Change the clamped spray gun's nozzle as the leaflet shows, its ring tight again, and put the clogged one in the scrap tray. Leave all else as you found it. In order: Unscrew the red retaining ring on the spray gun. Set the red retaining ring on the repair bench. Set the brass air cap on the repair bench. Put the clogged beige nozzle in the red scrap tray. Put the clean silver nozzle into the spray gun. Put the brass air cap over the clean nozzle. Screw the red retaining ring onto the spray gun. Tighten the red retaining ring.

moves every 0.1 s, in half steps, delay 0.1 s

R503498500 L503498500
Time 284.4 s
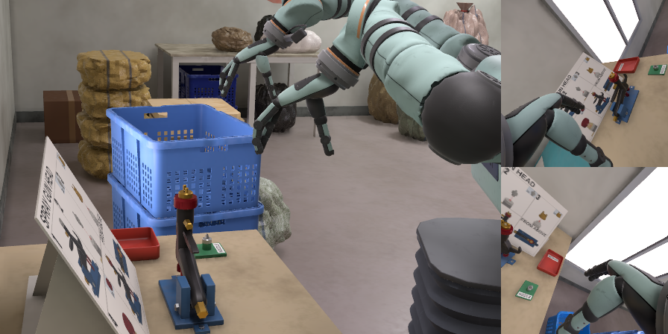C516 R503556593500600500400500509081t513490603i518589604m503590605e576511648 L521558493500600500600500490081t513510603i518411604m503411605e559531419

B501500505
B503501517
B506501533
L500498497 B508502548
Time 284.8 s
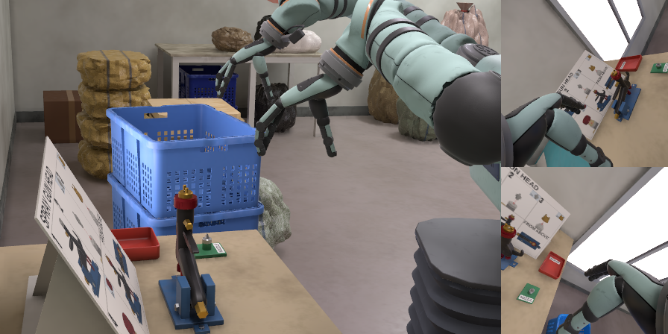C516 R499556587500600500400500504081t513490603i518589604m503590605e569511645 L522558488500600500600500496081t513510603i518411604m503410605e564531415

B510503559
B511503565
B511502566
B511502562
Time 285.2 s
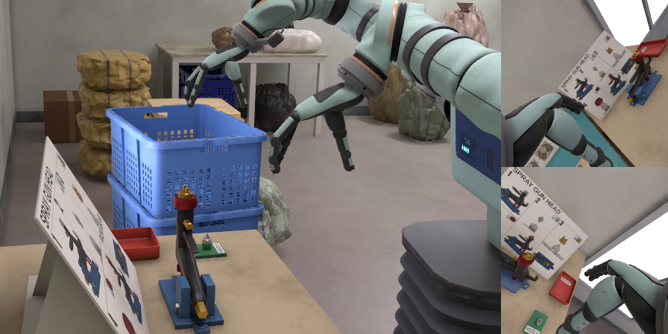C516 R488557563500600500401501487081t513490603i518589604m503590605e550511634 L526559469500600500599500512081t513510603i518411604m503410605e578531406

B509502553
R503496503 B507502541
B504501525
hold
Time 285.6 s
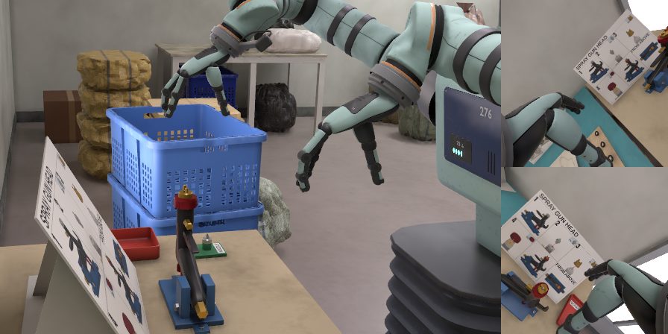C516 R481556541500600500404500473081t513490603i518589604m503590605e531511619 L533559454500600500596500527081t513510603i518411604m503410605e595531399

hold
hold
hold
hold
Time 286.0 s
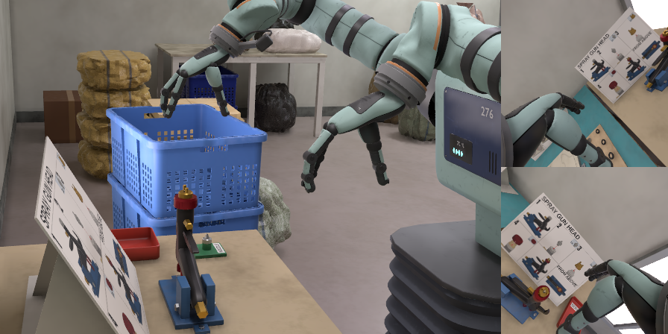C516 R481556541500600500404500472081t513490603i518589604m503590605e529511618 L534558454500600500596500528081t513510603i518411604m503410605e597531399

hold
hold
hold
R503496503
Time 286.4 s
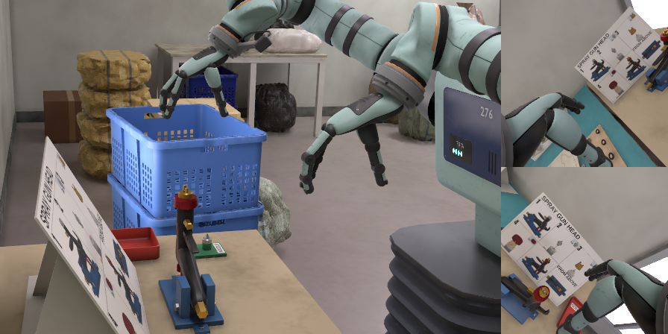C516 R481556540500600500404500472081t513490603i518589604m503590605e529511618 L534559454500600500596500527081t513510603i518411604m503410605e597531399

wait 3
Ri501500500m501500500
Ri502500500
Rm502500500
hold
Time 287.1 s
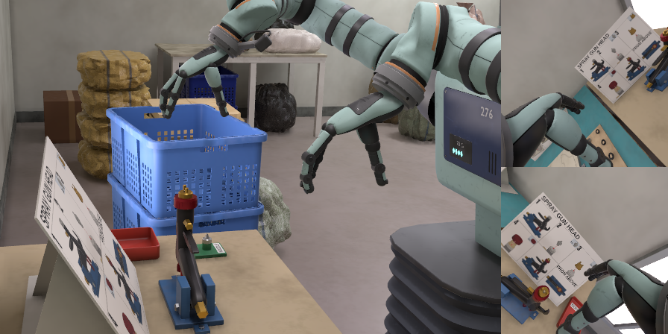C516 R481556540500600500404500472081t513490603i519589604m504590605e529511618 L534559454500600500596500527081t513510603i518411604m503410605e597531399

hold
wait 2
R501506496500540500500t500503501i500494501m500496500
R499514489500582500500t500509501i500488501m500491500
R498518485500596500500t500511501i500486501m500488500
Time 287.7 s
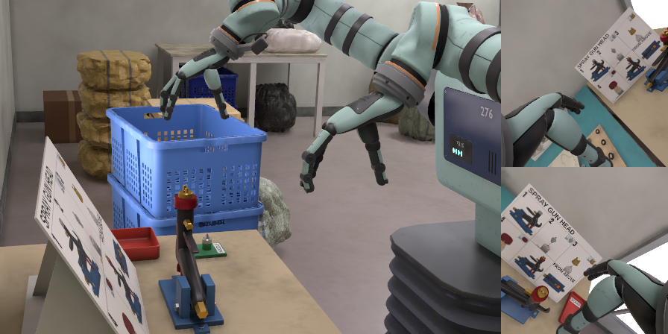C516 R481558540501600500400501493081t513491604i520586605m505588605e528510615 L534558454500600500596500527081t513510603i518411604m503410605e597531399

R498518485502598501500t500512500i500489500m500488500
R499516486502598501500t500509500i500496500m500494500
R499516489502598501500t500505500i500497500m500495500
R498518490502596501500t500504500i500498500
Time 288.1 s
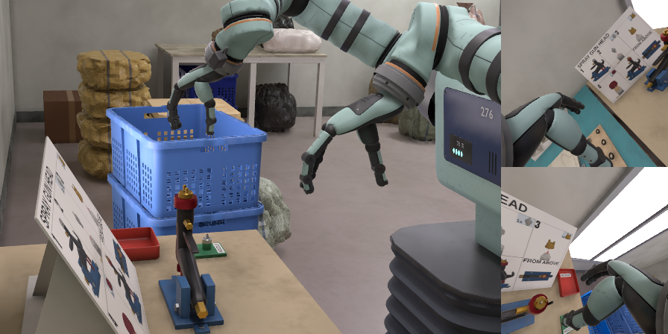C516 R480562537501600499422501563058t513504605i520573605m505576605e523506595 L534559453500600500596500527081t513510603i518411604m503410605e597531399

R498518490502596501500t500512500i500493500m500493500
R499520492502596501500t500502500i501500500m500499500
R499520492502596501500t500499500i500501500m500499500
R501520493500596500500
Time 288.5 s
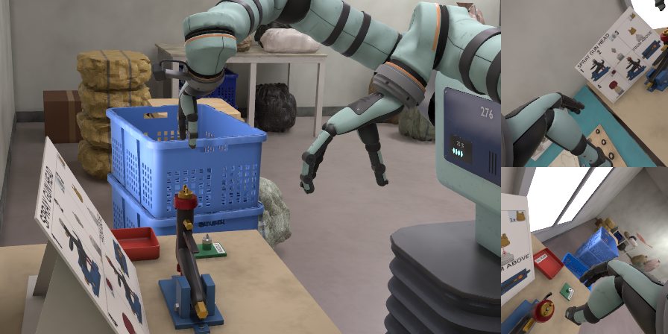C516 R479567534500600500486500599047t513511605i520570606m506571605e520508576 L534559454500600500596500527081t513510603i518411604m503410605e597531399

R500522494500594500500
R500520494500594500500e500544442
R501520496500594500500e501542450
R500520497499594502500
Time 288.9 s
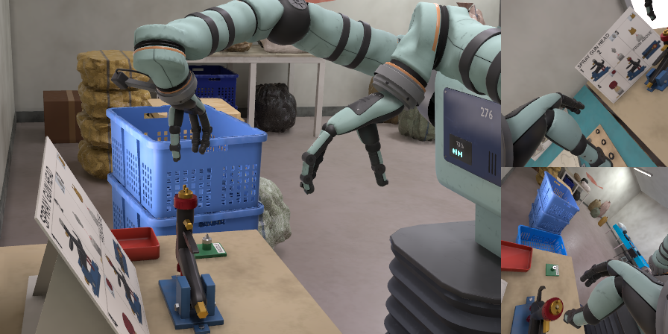C516 R479572532501600500556500583052t513507605i520572606m506572605e519517562 L534559453500600500596500527081t513510603i518411604m503410605e597531399

R500520497499594502500
R503522500500594500500
R503524503500594500500e478542547
R503526505500594500500e477536575
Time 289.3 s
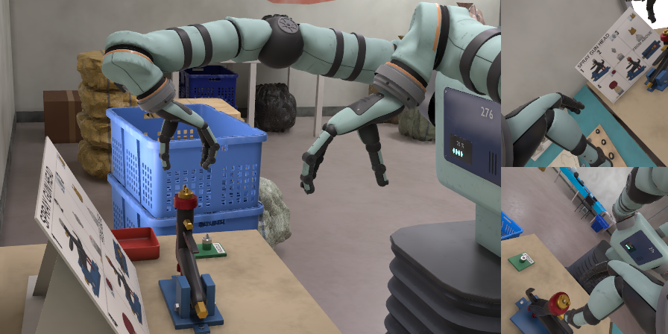C516 R478578531500600501599500515052t513507605i520572606m506572605e515529564 L534559453500600500596500527081t513510603i518411604m503410605e597531399

R505522504499588502500
R503508503499556502500
R503498503497520500500
hold
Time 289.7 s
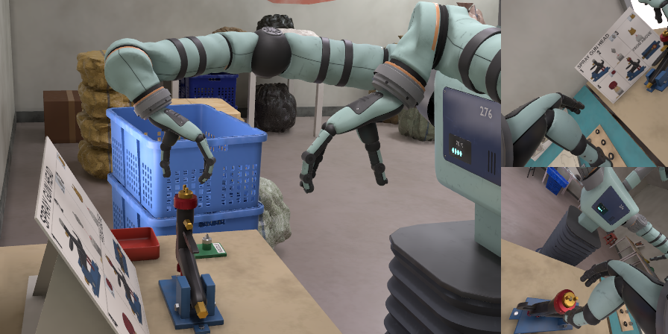C516 R478581531500600501596500472052t513507605i520572606m506572605e513533576 L534558454500600500596500527081t513510603i518411604m503410605e597530398

hold
hold
hold
R506496505
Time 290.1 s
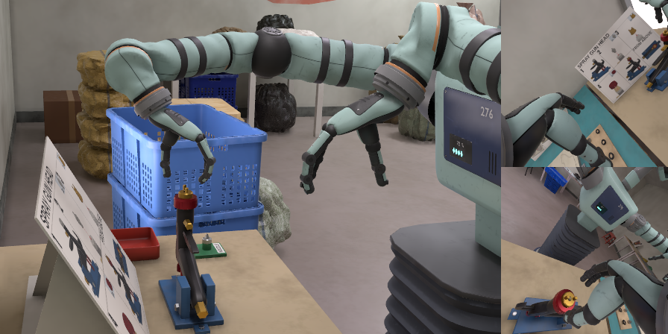C516 R478581531500600500596500472052t513507605i520572606m506572605e513534577 L534559453500600500596500527081t513510603i518411604m503410605e597530399

R507494504
hold
hold
hold
R505510504500540500500
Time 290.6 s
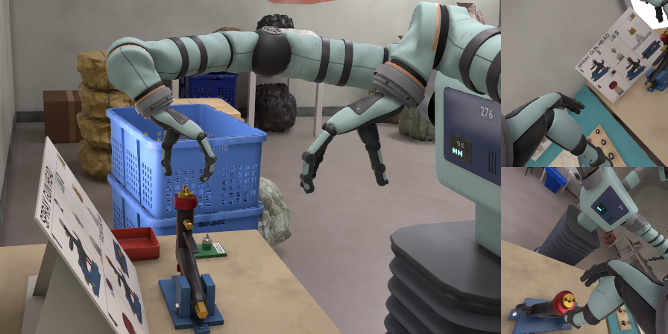C516 R478581531500600500596500472052t513507605i520572606m506572605e513533578 L534559454500600500596500527081t513510603i518411604m503410605e597530399

R505520504500580500500
R502522504499594502500
R502522504499596502500
R503522503497596500500
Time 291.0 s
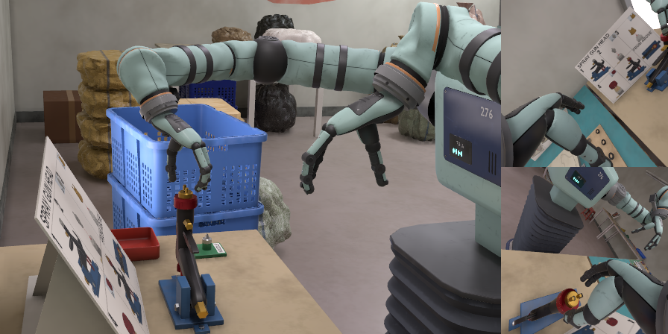C516 R478585531500600502573501432053t513507605i520572606m506572605e513540593 L534559454500600500596500527081t513510603i518411604m503410605e597531399

R503520500497590500500
R504520498497568500500
R503520500497542500500t500502500i500498500m500497500
R502514501497520500500t500505500i500496500m500495500
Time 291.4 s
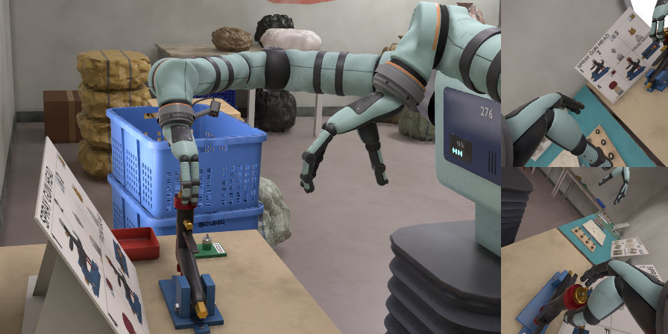C516 R479590531500600501518501402053t513507605i520572606m506572605e517546610 L534558454500600500596500527081t513510603i518411604m503411605e597531399

Ri500496500m500495500
Rt500504500i500495500m500495500
Rt500504500i500495500m500495500
Rt500504500i500495500m500495500
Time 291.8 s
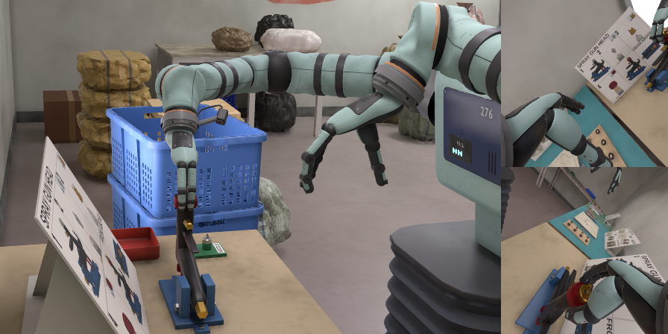C516 R478592531500600500509500400044t513511605i520568606m505567605e518547612 L534559454500600500596500527081t513510603i518411604m503410605e597531399

Rt500504500i500495500m500498500
Rt500504500i500495500m500500499
Rt500504500i500499500m500501500
Rt500506499i500496499m500496499
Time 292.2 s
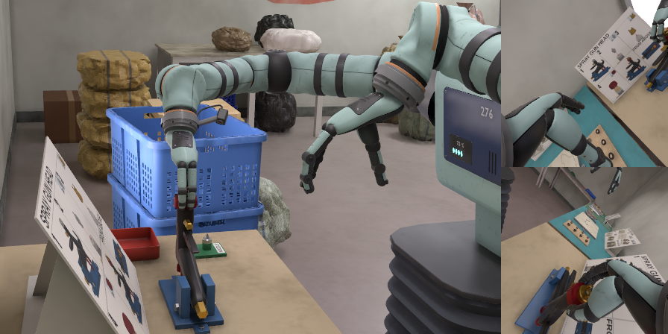C516 R479592531500600500509500400035t513516605i520563605m505564605e518547612 L534559454500600500596500527081t513510603i518411604m503410605e597531399

Rt501520495i499489497m500489497
Rt502522494i499487497m500487496
Rt502524493i499486497m499487496
Rt502525492i498486497m499486496
Rt502526492
Rt502527491i498485496
hold
Rt503528490i498484496m500485495
R503496500t503529490
R503496500500492500500t503530489i498483495
R503496500500476500500m500484495
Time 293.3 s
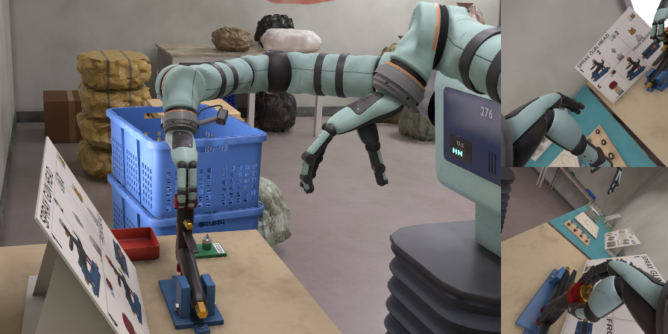C516 R479592531500600500509500400032t513518604i520562605m505563605e518547612 L534559454500600500596500527081t513510603i518411604m503410605e597531399

R502496501500450500500t503531488i498483495
R504498501502420501500t502534486i497481495m500483494
R504498501502400501500t499534486i498480494
R503496500500394500500t496533486m501483493
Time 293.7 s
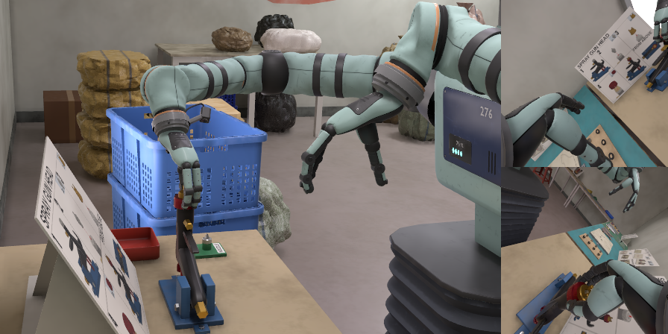C516 R479592531500600500545500411030t519519604i520561605m504562605e515546604 L534559454500600500596500528081t513510603i518411604m503410605e597530399

R503496500500394500500t493532486
R503498500502394501500
R504496498502396501500t493533486
R504496498502396501500
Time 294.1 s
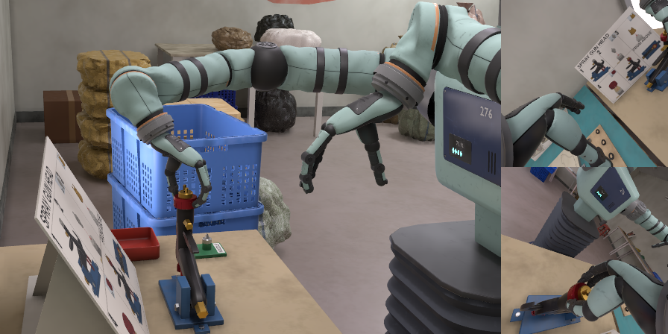C516 R478592532500600499596500471029t518519604i521560605m504562605e512540580 L534559454500600500596500527081t513510603i518411604m503410605e597530399

R505496497503394503500i497484495
R507496495503394503500
R508496497503394500500
R510496498503396500500
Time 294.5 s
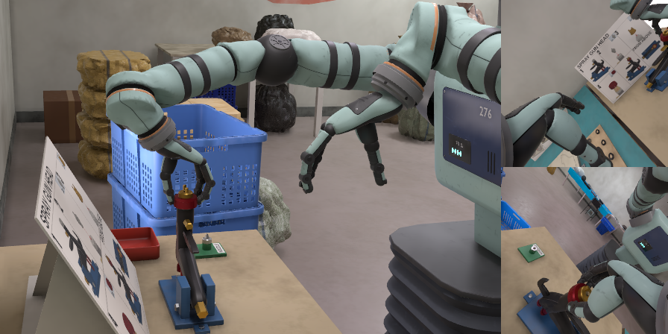C516 R478592532500600499588501548030t515518604i521559605m505562605e515534561 L534559454500600500596500527081t513510603i518411604m503410605e597530399

R510496498502396501500
R511494499502394501500
R511496499502394501500t496535485
R511496502500394500500
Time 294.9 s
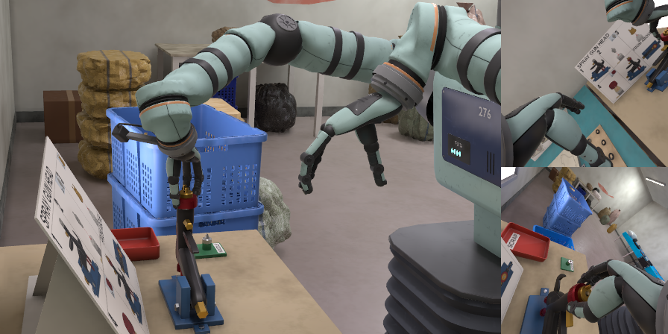C516 R477592531500600500527500596030t515518604i521559605m505562605e517524562 L533559453500600500596500527081t513510603i518411604m503410605e597530398

R511494502500396500500e499470550
R510496504500396500500
R510496506500394500500
R510496506500396500500
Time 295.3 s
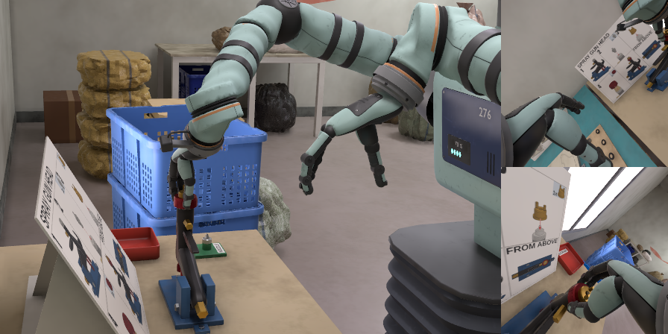C516 R477592530500600500450500586030t514518604i521559605m505562605e517516572 L534559453500600500596500527081t513510603i518411604m503410605e597530398

R509496508498396499500t503535486
R508496509498394499500
R506496511498396499500
R505496510498396499500
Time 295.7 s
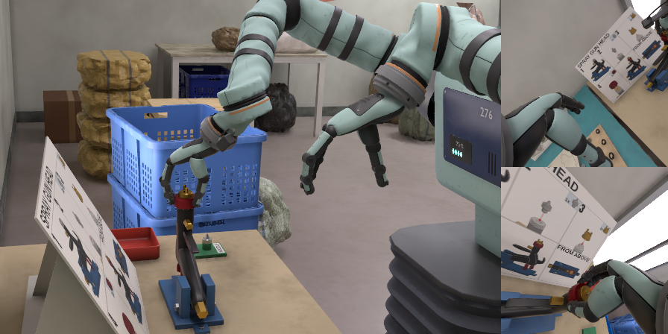C516 R478592530500600500403500524030t517519604i521560605m505563605e518513590 L534559453500600501596500527081t513510603i518411604m503410605e597530399

R505496507499418502500t497533486i497482495
R503496508499462502500
R502496507
hold
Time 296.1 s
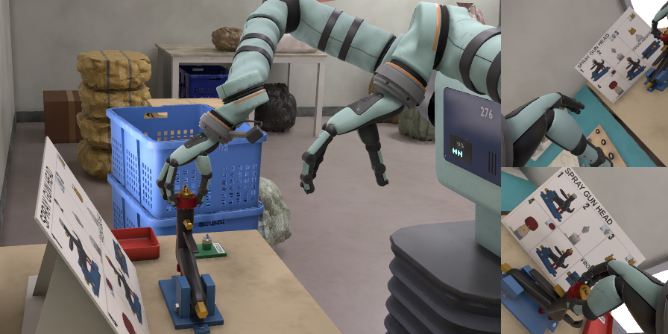C516 R479592530500600501405500468030t519520604i522561605m505563605e520515603 L534559454500600500596500527081t513510603i518411604m503410605e597531399

hold
R502498504500500500500t495532486
hold
hold
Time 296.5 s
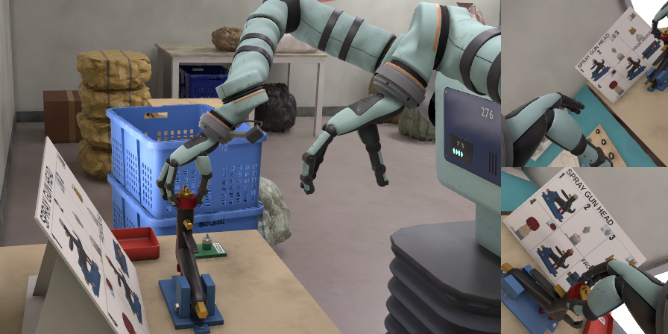C516 R479592530500600501405500468030t518520604i521561605m505563605e520515603 L534559453500600500596500527081t513510603i518411604m503410605e597531399

hold
R501496508497498500500t497521494i498489498m500488497
R501496508497496500500t500504500i500498500m500498500
R501496508498496499500t501500500i500501500m500501500
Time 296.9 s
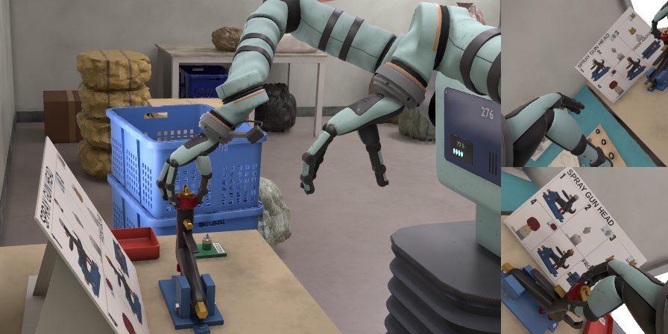C516 R479592530500600501406500467030t516519604i522560605m505563605e520515603 L534559453500600500596500527081t513510603i518411604m503410605e597531399

R502496507498502499500t500499500i500502500m500501500
R502498507498540499500t499499499m500502499
R502498504498580499500t499498500i499502500m500502500
R503498500499598502500t498491500i499506500m500508500
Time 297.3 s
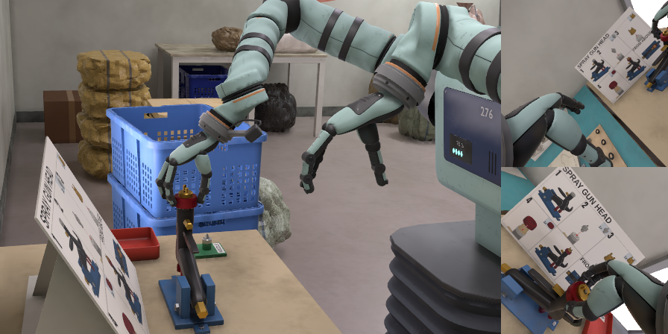C516 R478592531501600500403501478036t518516604i522564606m505565605e520515601 L534558454500600500596500527081t513510603i518411604m503410605e597531399

R503496497500602503500t496488499i499510499m500509500
R501496498502602501500t496490499i498508499m500506500
R502496501502602501500t497496500i499503500m501501500
R503498503500602500500t498501500i499499500m501498500
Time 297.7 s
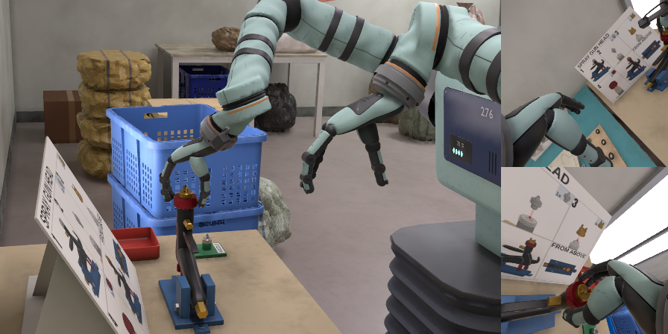C516 R478592531500600500414501551054t514506604i521572605m505573605e518514584 L534559454500600500596500527081t513510603i518411604m503410605e597531399

R504498501500600500500t499502501
R503498500502600501500
R502498501502600501500
R502498501500600500500
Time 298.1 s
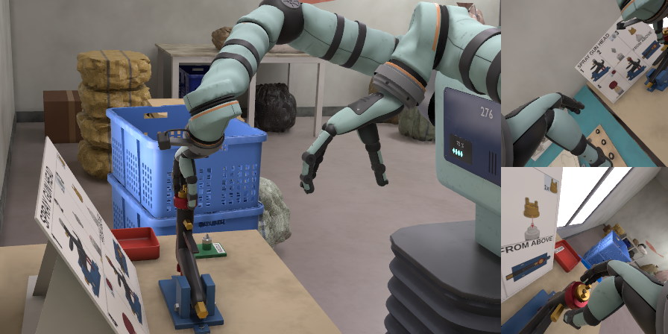C516 R478592531500600500475500597052t513507604i520571605m506572605e517518568 L534559454500600500596500527081t513510603i518411604m503410605e597531399

R500498503500600500500
R502498504500600500500
R502498504500598500500
R503498503499598502500
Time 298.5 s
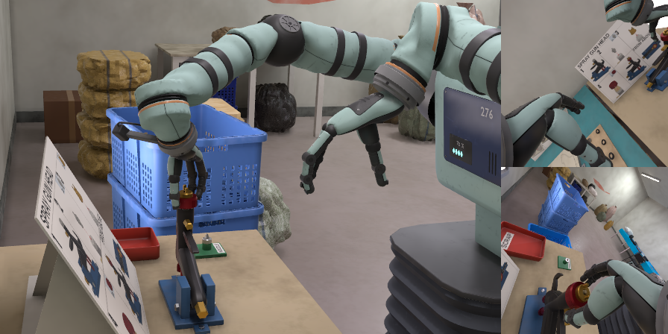C516 R478592531500600500550500587052t513507605i520571605m506571605e517527559 L534559453500600500596500527081t513510603i518411604m503410605e597531399

R503498503499600502500
R503498505500598500500
R505500507500598500500
R505500507500600500500e481526589
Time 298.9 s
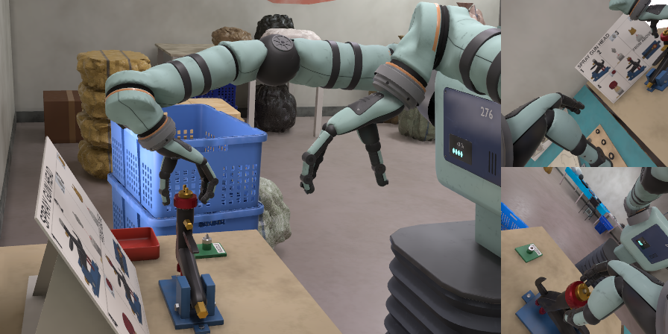C516 R478592530500600500596500528052t513507605i520571605m506571605e515535562 L534559453500600500596500527081t513510603i518411604m503410605e597531399

R503498505499600502500e485530606
R503496505499600502500
R503496503496600502500t500502500i500497500m500497500
R502496501496600502500t500504500i500495500m500495500
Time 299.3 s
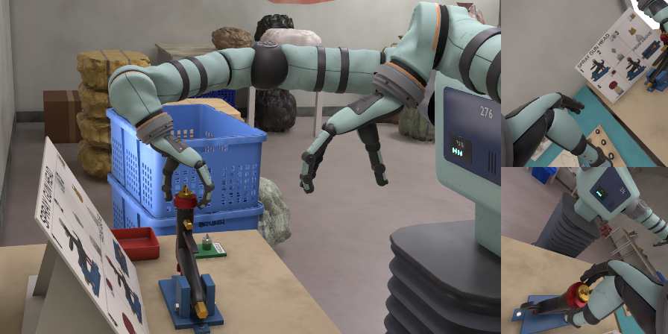C516 R478592531500600502588501453052t513507605i520571605m506571605e512541584 L534558454500600500596500527081t513510603i518411604m503410605e597530399

R502494501496600502500i500495500
R502494501497602503500t500504500i500495500m500495500
R503494500497594503500t500504500i500495500m500495500
R504494498496554502500t500504500i500495500m500495500
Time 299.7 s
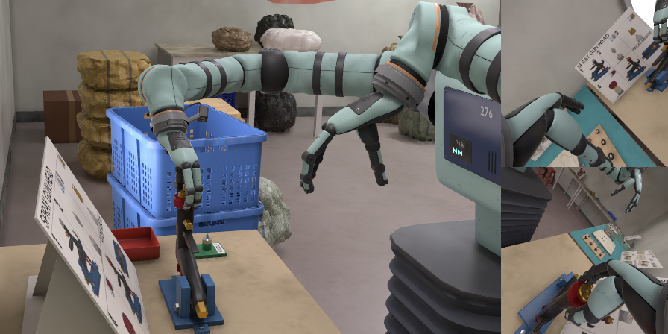C516 R478592531501600502530502405043t513511605i520566605m506567605e516546607 L534559454500600500596500527081t513510603i518411604m503410605e597530399

R503494500t500504500i500495500m499500500
R502496501497498503500t500504500i500501500
R502496501499486502500t500505500m500501500
R502496501500450500500t500501500
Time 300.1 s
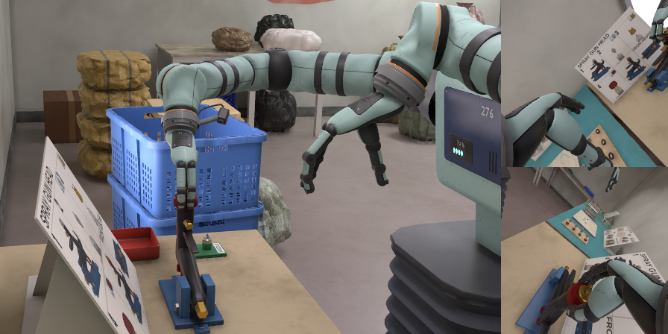C516 R478592531500600501507500400037t513515605i520563605m505565605e518546612 L534559454500600500596500527081t513510603i518411604m503410605e597531399

R502498501500412500500t500505499i499495499m500497499
R501498498499396502500t500510498i499491499m500493498
R503496497500392503500t501517496i499489499m500490498
R503496500502390501500t501519495i499489499m500490498
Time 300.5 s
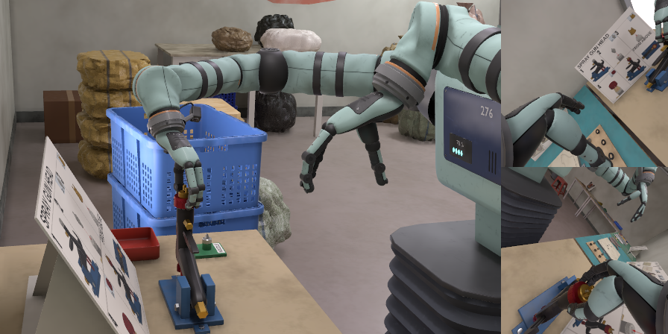C516 R478592531500600500559500419035t514517605i520563605m505565605e514545599 L534558454500600500596500527081t513510603i518411604m503410605e597530399

R504496501503390500500i499490498
R506496500502392501500t500520495i499489498m500490498
R504494498502392501500
R506494500503392503500t500521494
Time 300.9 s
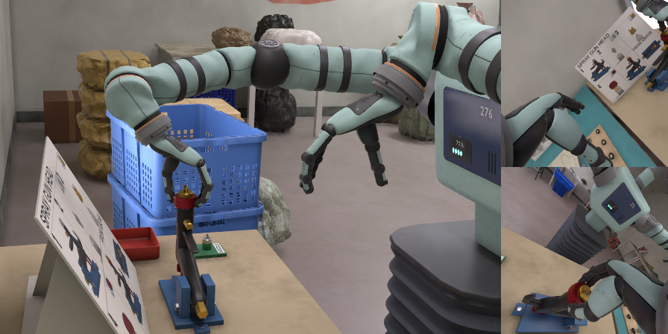C516 R478592531500600499599499489033t514517605i520561605m505563605e513538573 L534559454500600500596500527081t513510603i518411604m503410605e597530399

R506494500502392504500
R506494502502392501500
R506494502503390500500
R506494502503390503500
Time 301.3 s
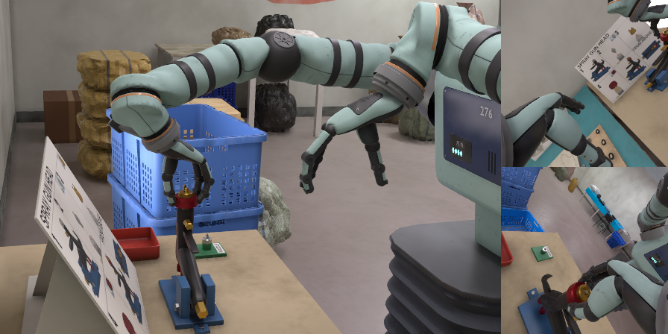C516 R478592531500600499576501565033t514517604i521562606m505563605e516532559 L534559454500600500596500527081t513510603i518411604m503410605e597530399

R505494504500392503500
R505494504500392500500
R505494504500392500500e500462545
R505494504499390502500
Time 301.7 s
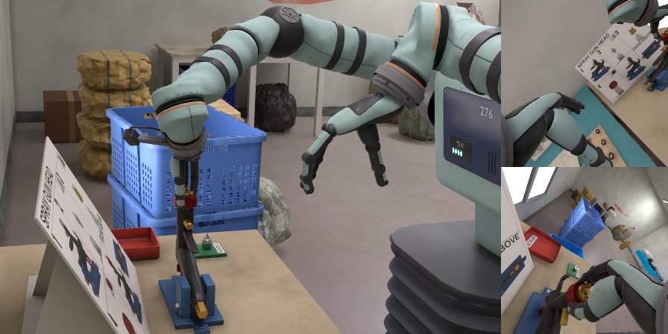C516 R478592531501600500493500600033t515517604i521562606m505563605e517519566 L534559453500600500596500527081t513510603i518411604m503410605e597530399

R503494503499390502500
R503494503500392500500
R505494504500392500500
R502494504497390500500t498521494
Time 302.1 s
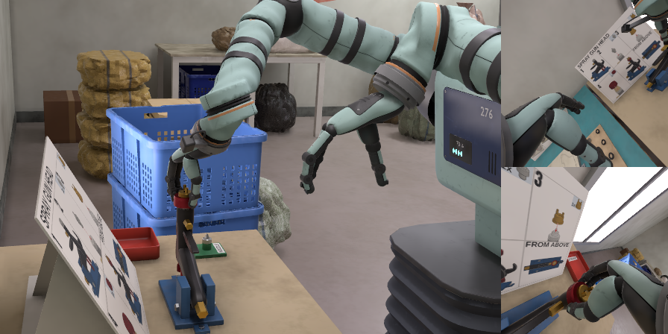C516 R478592531500600501429500570033t514517604i521562606m505563606e518514577 L534559453500600500596500527081t513510603i518411604m503410605e597530399

R502494504497390500500
R505494504498392499500
R503494503498400499500t499515497i499492499m500493498
R502494504497434500500t500505499i499497499m500497499
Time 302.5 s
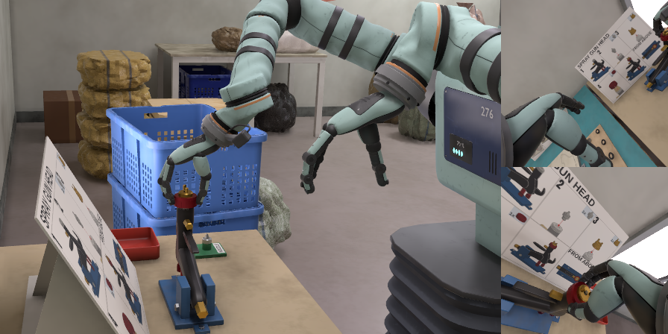C516 R478592531501600501400501496033t513517604i521562606m505563606e519513596 L534559453500600500596500527081t513510603i518411604m503410605e597531399

R502494504497472500500t501499500i500501500m500501500
R503496503t500499500i500501500
Rt499498500i500502500m500502500
Rt499498500i500502500m500503500
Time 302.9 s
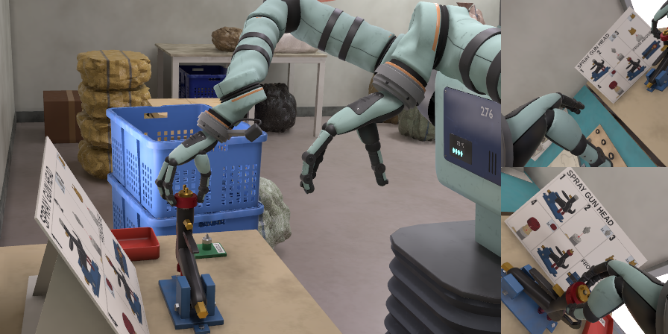C516 R478592531500600501406501466036t515515605i521563606m505564606e521515603 L534559454500600500596500527081t513510603i518411604m503410605e597531399

Rt499494500i500506500m500506500
Rt499493500i499507500m500507500
R503496500500522500500t499494500m500505500
R503496500500564500500t499497500
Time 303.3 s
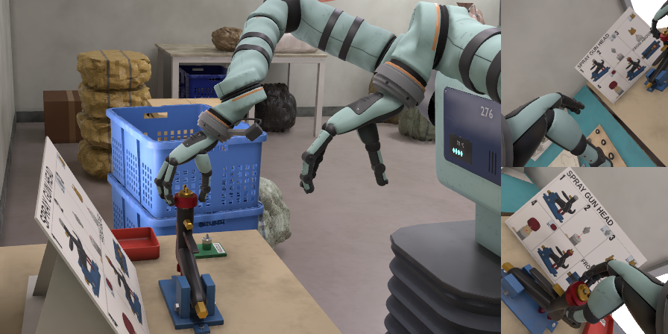C516 R478592531500600500406501466046t514510605i521568606m505569606e521515604 L534559454500600500596500527081t513510603i518411604m503410605e597531399

R501498498500596500500
R501498498502608501500
R503496500502610501500
R503496500502610501500
